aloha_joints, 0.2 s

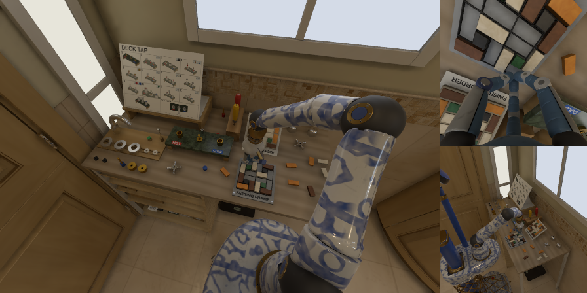R joints 15 48 46 106 -47 46 -35, 490 155 49, 1 1 -100, -2 100 1, 1, tips 0 -8 147, 8 5 148, -7 5 148. Torso joints 585. Base. Camera 12 170 751, 58 15 -80, 25 -97 0
[0.266, 0.838, 0.811, 1.855, -0.823, 0.811, -0.610, 0.01, 0.000, -0.008, 0.147, 0.008, 0.005, 0.148, -0.007, 0.005, 0.148, 0.585, 0.000, 0.000, 0.000]

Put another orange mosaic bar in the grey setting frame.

[0.261, 0.822, 0.816, 1.889, -0.826, 0.797, -0.599, 0.21, 0.000, -0.025, 0.146, 0.022, 0.013, 0.147, -0.022, 0.013, 0.147, 0.585, 0.000, 0.000, 0.000]
